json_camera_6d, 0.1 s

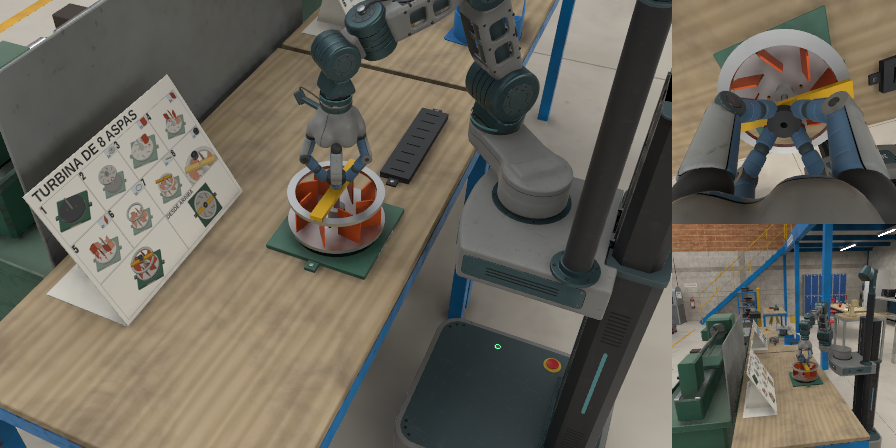R 0 -98 1453, 0 73 68, 100 -1 0, 30, tips 0 -24 156, 24 0 156, 0 25 157, -25 0 157. Base. Camera 1070, -1 -73 -68
{"arm": {"position": [0.000, -0.098, 1.453], "rotation": [-0.007, -0.680, 0.733, 1.000, -0.007, 0.003], "gripper": 0.030, "thumb": [0.000, -0.024, 0.156], "index": [0.024, 0.000, 0.156], "middle": [0.000, 0.025, 0.157], "ring": [-0.025, 0.000, 0.157]}, "base": [0.000, 0.000, 0.000]}

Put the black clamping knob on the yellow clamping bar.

{"arm": {"position": [0.001, -0.092, 1.460], "rotation": [-0.006, -0.679, 0.734, 1.000, -0.007, 0.002], "gripper": 0.016, "thumb": [0.000, 0.002, 0.141], "index": [-0.014, 0.001, 0.130], "middle": [0.001, -0.017, 0.127], "ring": [0.016, 0.001, 0.128]}, "base": [0.000, 0.000, 0.000]}
